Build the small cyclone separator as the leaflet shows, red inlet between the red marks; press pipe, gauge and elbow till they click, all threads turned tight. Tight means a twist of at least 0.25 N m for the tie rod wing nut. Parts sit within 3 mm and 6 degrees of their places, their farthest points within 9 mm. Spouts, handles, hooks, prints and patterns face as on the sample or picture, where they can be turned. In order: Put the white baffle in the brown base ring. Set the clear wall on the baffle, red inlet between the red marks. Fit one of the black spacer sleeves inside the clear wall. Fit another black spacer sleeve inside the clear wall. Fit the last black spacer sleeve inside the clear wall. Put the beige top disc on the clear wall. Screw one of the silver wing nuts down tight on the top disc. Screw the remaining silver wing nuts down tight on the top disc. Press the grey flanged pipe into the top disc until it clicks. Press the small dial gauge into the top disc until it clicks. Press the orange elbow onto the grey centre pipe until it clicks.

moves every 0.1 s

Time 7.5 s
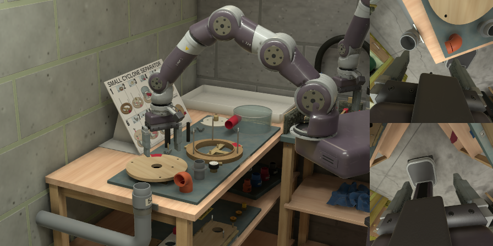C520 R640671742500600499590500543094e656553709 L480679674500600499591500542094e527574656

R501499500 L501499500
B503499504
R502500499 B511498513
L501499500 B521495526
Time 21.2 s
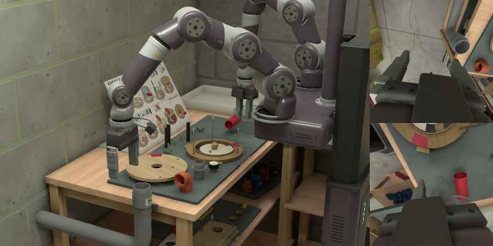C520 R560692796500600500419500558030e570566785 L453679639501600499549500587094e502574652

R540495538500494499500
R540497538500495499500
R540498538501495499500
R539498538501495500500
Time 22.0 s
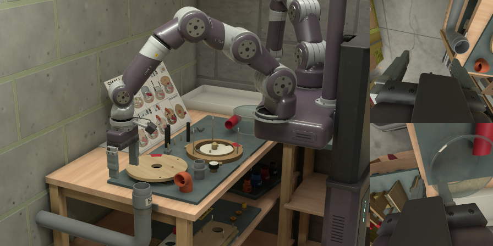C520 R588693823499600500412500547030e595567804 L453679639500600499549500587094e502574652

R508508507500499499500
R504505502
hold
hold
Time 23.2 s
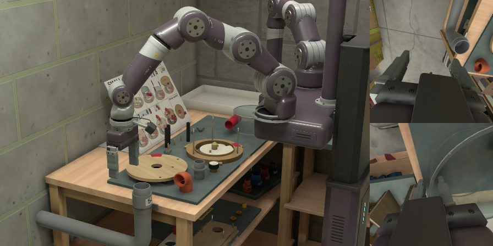C520 R590713824500600500411500546030e593585814 L453679639500600499549500587094e502574652

R501505499
hold
hold
R501499500501500500470
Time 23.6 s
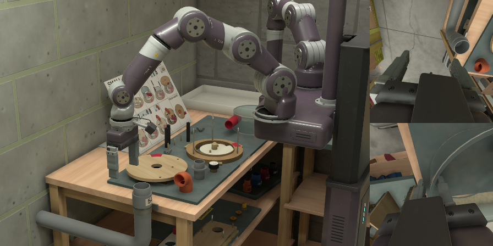C520 R590714824500600500411500546030e593586815 L453679639500600499549500587094e502574652

hold
R501499500500500500500
hold
hold
hold
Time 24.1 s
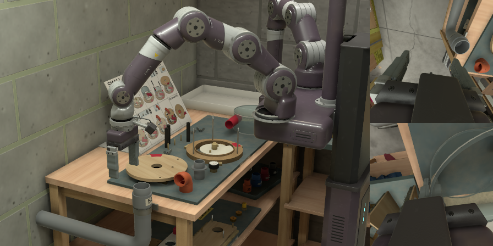C520 R590714824500600500411500546006e593586814 L453679639500600499549500587094e502574652

R500492500
R500483499500501500500
R495472495500506500500
R490465491500513501500
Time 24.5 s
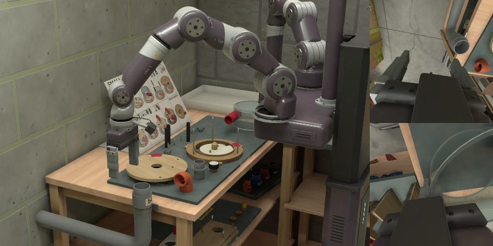C520 R589707824501600500413500550006e593580811 L453679639500600499549501587094e502574652

R483468488500520501500
R478478485500526500500
R476485483499528500500
R475488484499528501500
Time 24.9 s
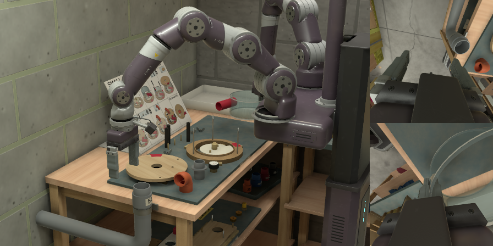C520 R580697818501600501436500577006e587571802 L453679639500600499549500587094e502574652

R475488484500529501500
R475488483500529501500
R476488483500529501500
R476489484500529501500
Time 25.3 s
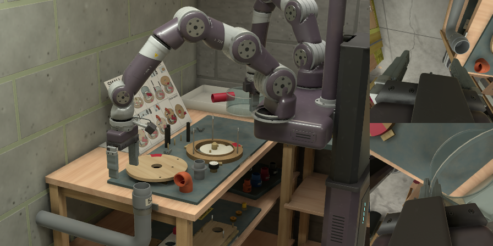C520 R569692812501600501475500597006e580567794 L453679639500600499549500587094e502574652

R476489484500529501500
R476488484499529501500
R476488484499529501500
R476489484500528501500
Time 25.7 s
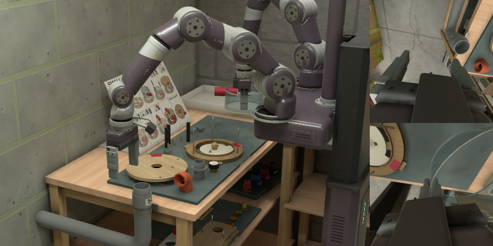C520 R558687805501600500519500598006e575564787 L453679639500600499549500587094e502574652

R476489484500528501500
R475488484500529501500
R475488484500529501500
R476488484500529501500
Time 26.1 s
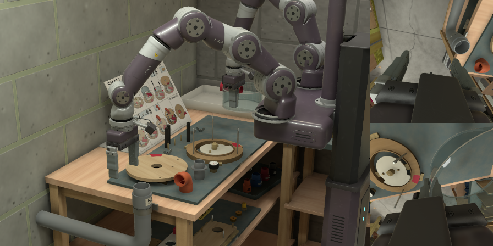C520 R547682798501600500558499581006e571561780 L453679639500600499549500587094e502574652

R476489485500529501500
R476490485499528501500
R477491485499528501500
R476492485500529501500
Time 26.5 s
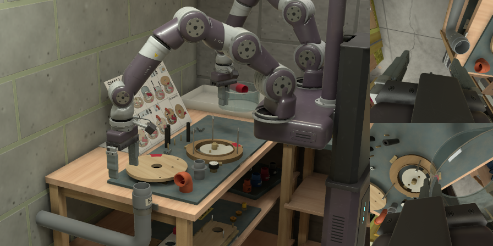C520 R536678792500600500587500549006e568560774 L453679639500600499549500587094e502574652

R476493484500529500500
R476494484500529500500
R476496485500529501500
R476498485499528501500
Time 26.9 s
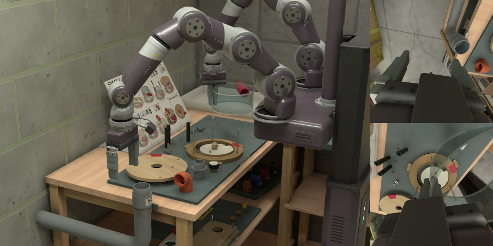C520 R525676785501600500600499507006e564561769 L453679639500600499549500587094e502574652

R477499485499528501500
R477500485500529501500
R478503486500527500500
R480507488499524500500
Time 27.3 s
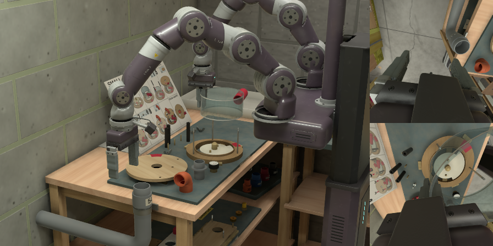C520 R514677778500600500594500466006e558565766 L453679639500600499549500587094e502574652

R487509492499516501500
R495509497500508501500
R500505500
hold
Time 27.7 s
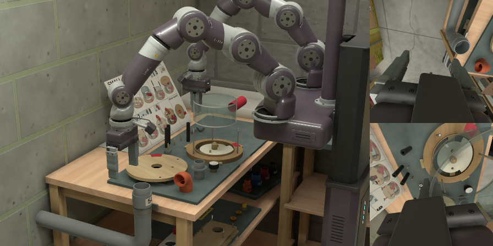C520 R510680776500600500587500451006e554568765 L453679639501600499549500587094e502574652

R502499500
hold
R501500500
R501507500500499499500
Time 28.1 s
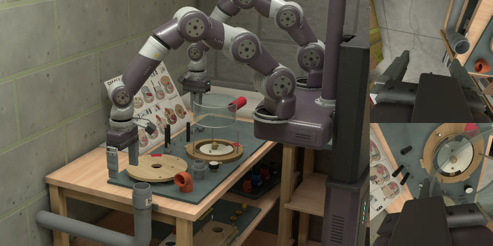C520 R510681776500600500587500451006e554568765 L453679639501600499549500587094e502574652

R502515499500498499500
R502528499
R501538500
R501540501
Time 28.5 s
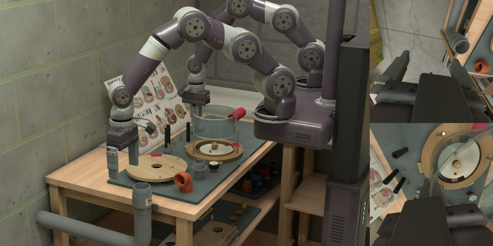C520 R510695775501600500588499453006e549576766 L453679639500600499549500587094e502574652

R501536501
R502526500
R502515500
R502506500
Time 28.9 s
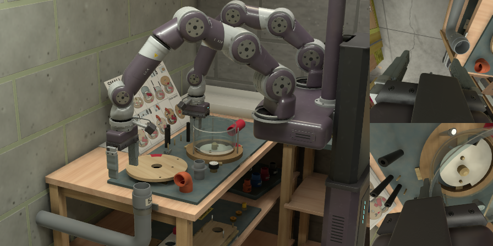C520 R511705776500600500588500453006e544585767 L453679639500600499549500587094e502574652

hold
hold
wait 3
R502499501
hold
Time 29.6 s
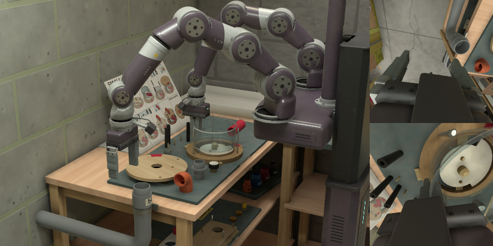C520 R511705776500600500588500453006e544586767 L453679639501600499549500587094e502574652

hold
hold
R501503501
R501506501
R502506500
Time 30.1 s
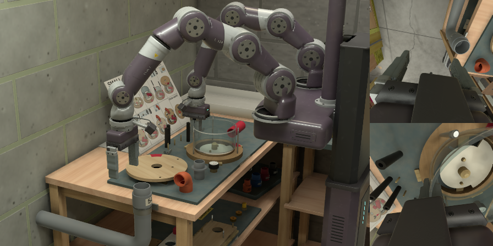C520 R511707776500600500588500453006e544587768 L453679639500600499549500587094e502574652

R502504500
R502503500
R501502500
R501501500
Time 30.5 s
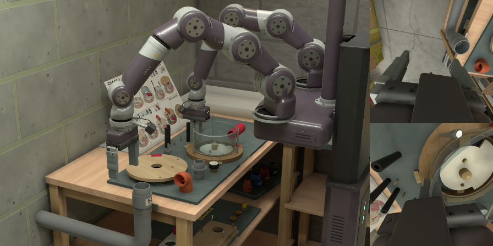C520 R511708776500600500588500453006e543589768 L453679639500600499549500587094e502574652

hold
hold
hold
R501501500
R501504500
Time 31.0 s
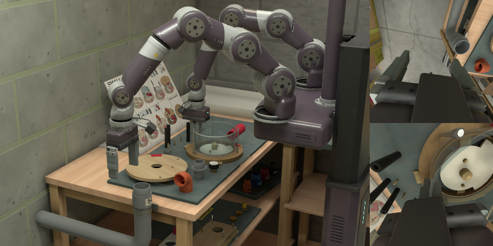C520 R511709776500600500588500453006e543589768 L453679639500600499549500587094e502574652

hold
R502501501
R502501501500500500500
hold
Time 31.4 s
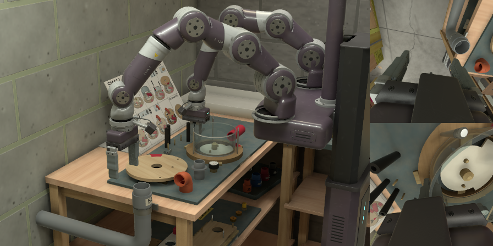C520 R511710776500600499588500453006e543590768 L453679639500600499549500587094e502574652

hold
R501499500
hold
hold
hold
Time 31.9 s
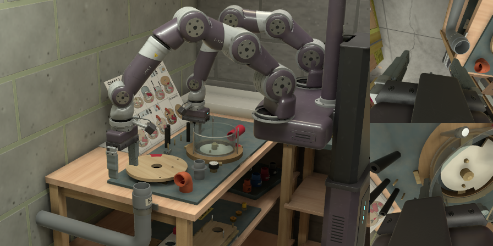C520 R511710776500600499588500453006e543590768 L453679639501600499549500587094e502574652

R502499501500500500520
hold
hold
hold
hold
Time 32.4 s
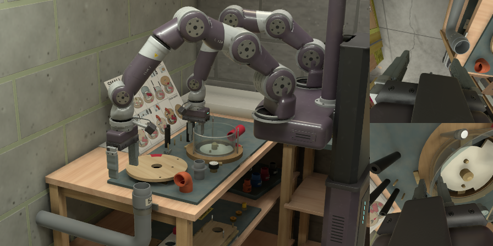C520 R511710776500600499588499453026e543590768 L453679639501600499549500587094e502574652

R501495500
R502488500
R502475500
R502463500
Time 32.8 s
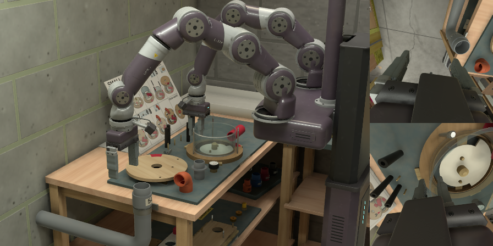C520 R511702776500600499588500453026e544585768 L453679639501600499549500587094e502574652

R501456502501500500500
R500455506501499500500
R497466516502495499500
R494482527503492498509
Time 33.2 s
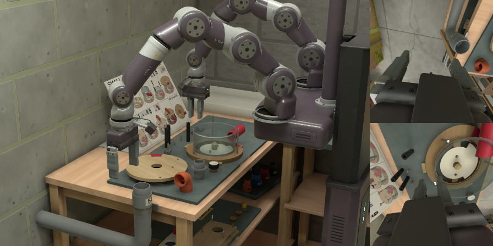C520 R510686780500600502590500457026e551573767 L453679639500600499549500587094e502574652

R490497538504489497500
R488508543506487497500
R489516538506489499500
R493520527504492500500
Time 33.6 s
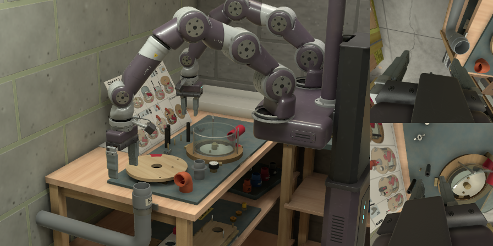C520 R505691796503600509596500472035e548580774 L453679639501600499549500587094e502574652

R497517515502495500500
R499512506
R500507502
hold
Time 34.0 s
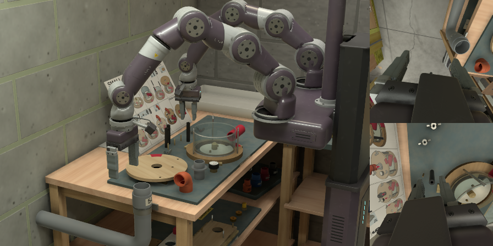C520 R504696799503599510597499475035e546585776 L453679639500600499549500587094e502574652

hold
hold
R502504500501500500500
R502509499
R501513499
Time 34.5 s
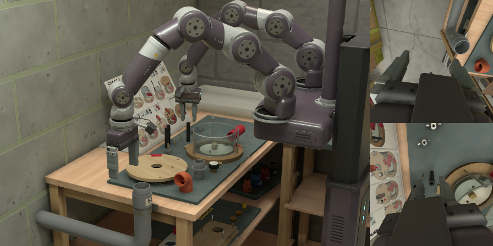C520 R504698799503599511597500475035e545587776 L453679639500600499549500587094e502574652

R501513500
R501511501
R501508501
hold
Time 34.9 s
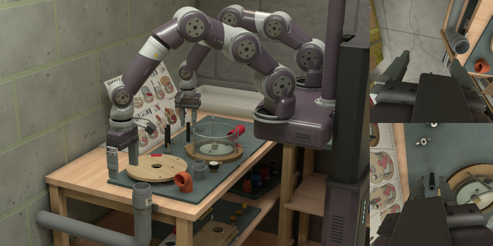C520 R504703799503599511597500475035e544591777 L453679639501600499549500587094e502574652

R502501500
R502500500500500500465
hold
hold
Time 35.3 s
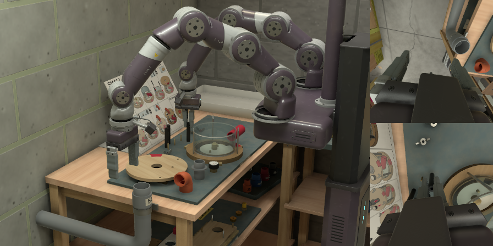C520 R504703799503599511597499475013e544591777 L453679639500600499549500587094e502574652

hold
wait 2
R501492500
R501484500
R503471500
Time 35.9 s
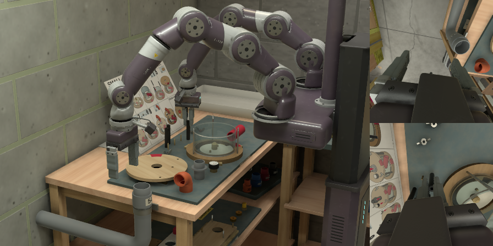C520 R504700799503599511597500475013e544589776 L453679639501600499549500587094e502574652

R506460499500499500500
R514453497500496500500
R521453495499494500500
R528455493499492499500
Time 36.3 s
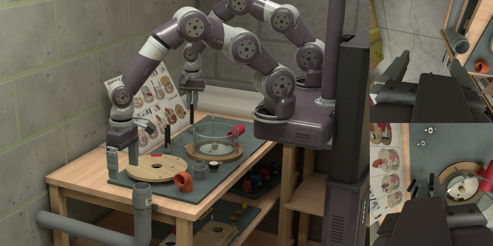C520 R509682797501599511598501480013e553573773 L453679639501600499549500587094e502574652

R532459492500490499500
R533465492500490499500
R532473492500490499500
R528489493499491499500
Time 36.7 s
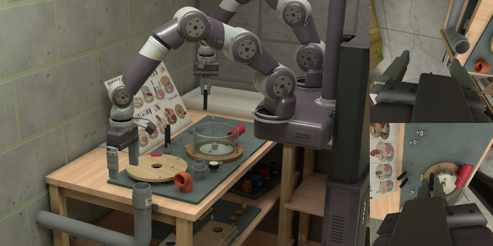C520 R522667793500599511600501495013e567559769 L453679639501600499549500587094e502574652

R522503494499493499500
R514510497
R506510500500499500500
R502506500
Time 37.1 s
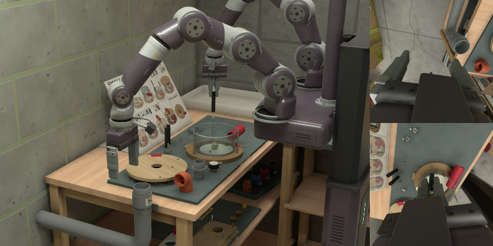C520 R528670792500599510600500502013e568558768 L453679639501600499549500587094e502574652

hold
R502499500
hold
hold
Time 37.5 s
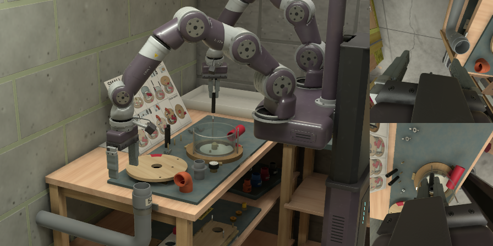C520 R528670792500599511600500502013e568558768 L453679639500600499549500587094e502574652

R501502501
R501504501
R501505501
R501505501
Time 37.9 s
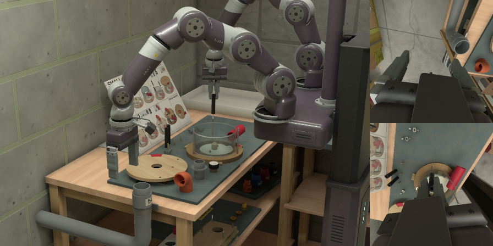C520 R528672792500599511600500502013e567559769 L453679639501600499549500587094e502574652

R501504500
R502504500
R502505500
R501505500
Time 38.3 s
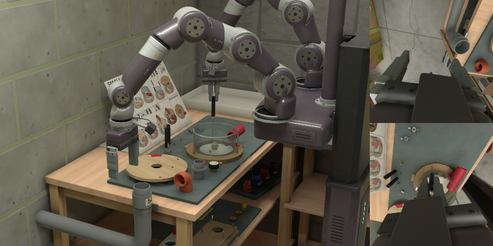C520 R528674792500599511600500502013e566560769 L453679639500600499549500587094e502574652

R501504501
R501504501
R502504500
R502504500
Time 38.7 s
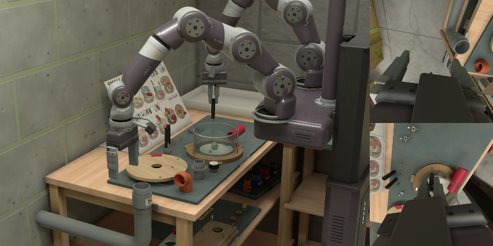C520 R528676792500599511600500502013e565561770 L453679639501600499549500587094e502574652

R501504500
hold
hold
hold
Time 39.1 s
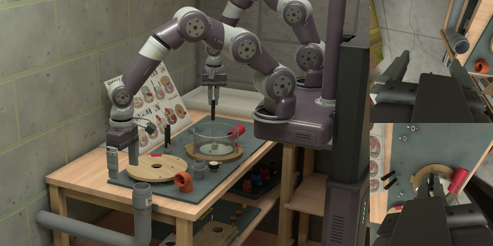C520 R527678792500599511600500502013e564562770 L453679639501600499549500587094e502574652

R502506501
R502514501
R501521501
R501526500
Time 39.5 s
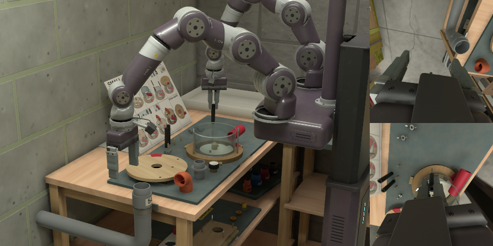C520 R528683792500599510600500502013e561566772 L453679639500600499549500587094e502574652

R502528500
R502527500
R501522500
R501518500
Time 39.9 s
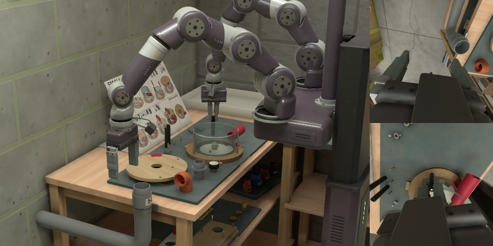C520 R528695792500599510600500502013e556574774 L453679639500600499549500587094e502574652

R502513501
R502509501
hold
R501501500
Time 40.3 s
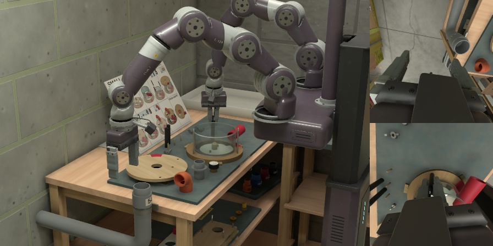C520 R528699792500599511600500502013e554577775 L453679639500600499549500587094e502574652

hold
hold
R501500501
hold
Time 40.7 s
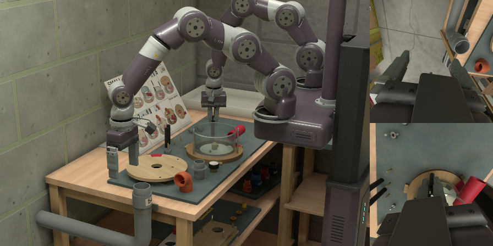C520 R528699792500599510600500502013e554577775 L453679639501600499549500587094e502574652

hold
hold
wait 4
R501499500500500500511
hold
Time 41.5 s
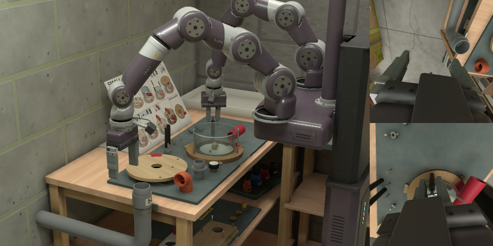C520 R528699792500599511600500502024e554577775 L453679639501600499549500587094e502574652

hold
hold
R502498501
R502492500
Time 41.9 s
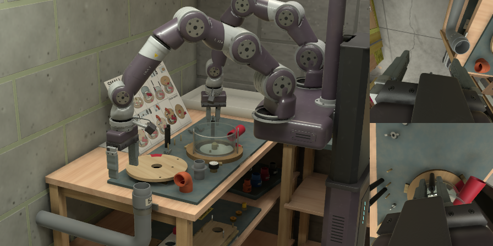C520 R528698792500599511600500502024e554577775 L453679639501600499549500587094e502574652

R502483500
R501469500
R499460500500499500500
R493462500501495500500
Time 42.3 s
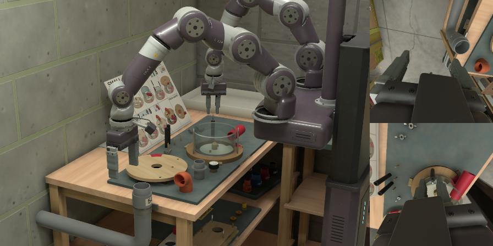C520 R527685792499599511600500503024e560568772 L453679639501600499549500587094e502574652

R484472500501491500511
R470489501502484500500
R458504501503478500500
R451512501503475501500
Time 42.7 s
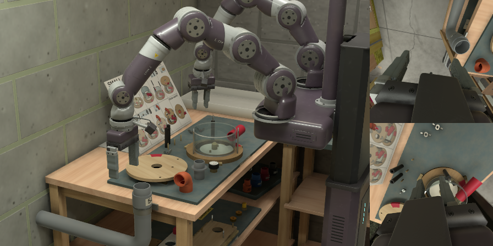C520 R512682792497599514596499529035e557568770 L453679639500600499549500587094e502574652

R448514500503474502500
R448515500504473503500
R450515500504474503500
R458517500502478503500
